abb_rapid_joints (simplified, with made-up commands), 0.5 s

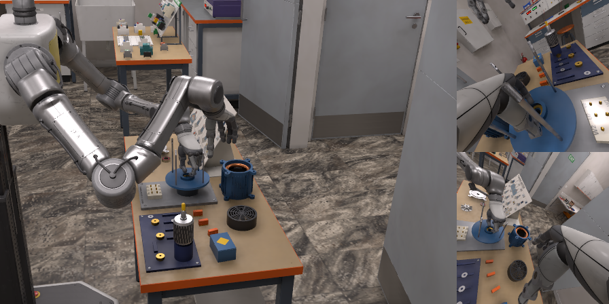R joints 31 48 -14 121 69 -87 -2, 590 -251 307, 0 0 -100, 62 79 0, 104, tips 9 -10 133, 25 112 135, 7 113 135, -11 113 131. L joints 30 30 -52 107 51 -55 -3, 539 4 82, -5 -14 -99, -41 91 -11, 14, tips 16 -30 122, 18 -73 124, 7 -48 69, -11 -46 62. Torso joints 851. Base. Camera 289 -1644 963, 21 88 -43, 98 -22 4
T_ROB_R: MoveAbsJ [30.9,48.1,-13.8,121.5,69.5,-86.9,-1.6], v10, fine, tool0;
T_ROB_R: g_MoveTo 103.7;
T_ROB_R: Set_thumb [8.8,-10.0,133.1];
T_ROB_R: Set_index [24.9,112.3,134.9];
T_ROB_R: Set_middle [6.5,112.7,135.3];
T_ROB_R: Set_ring [-11.4,113.1,131.3];
T_ROB_L: MoveAbsJ [30.1,30.4,-51.7,107.3,50.5,-55.5,-3.4], v10, fine, tool0;
T_ROB_L: g_MoveTo 14.1;
T_ROB_L: Set_thumb [16.3,-30.2,122.1];
T_ROB_L: Set_index [18.1,-72.7,123.7];
T_ROB_L: Set_middle [6.7,-48.3,69.3];
T_ROB_L: Set_ring [-10.8,-46.1,62.1];
Set_torso [850.7];
Set_base [0.0,0.0,0.0];

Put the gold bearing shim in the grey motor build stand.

T_ROB_R: Set_thumb [8.8,-9.9,133.1];
T_ROB_R: Set_index [24.9,112.2,134.9];
T_ROB_R: Set_ring [-11.4,113.0,131.4];
T_ROB_L: g_MoveTo 25.1;
T_ROB_L: Set_thumb [14.1,-20.7,121.9];
T_ROB_L: Set_index [17.0,-76.7,123.8];
T_ROB_L: Set_middle [6.7,-46.9,78.3];
T_ROB_L: Set_ring [-10.8,-43.7,69.8];
Set_base [0.0,-0.2,0.0];
